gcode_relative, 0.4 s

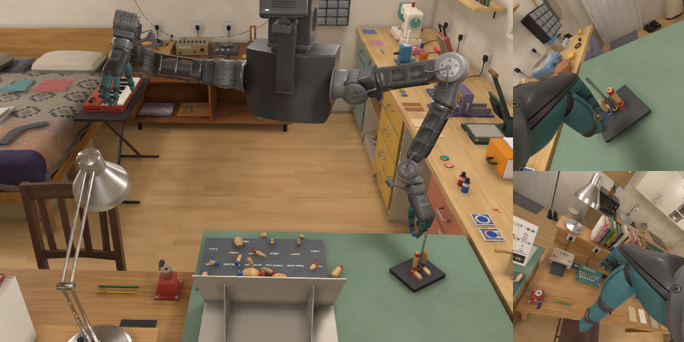R 479 -434 610, 0 0 -100, 100 0 0, 96, tips 15 -12 123, 21 106 124, 4 106 125, -13 107 122. L 302 524 140, 2 -2 -100, -77 -63 0, 6, tips 15 -31 124, 16 -59 125, 7 -44 64, -10 -42 58. Base. Camera 1705 370 1186, -82 -24 -52, -29 96 0

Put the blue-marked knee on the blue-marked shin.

T2 G91 G1 X32.4 Y49.0 Z-13.7 A-0.1 B0.1 C14.7 S0.0
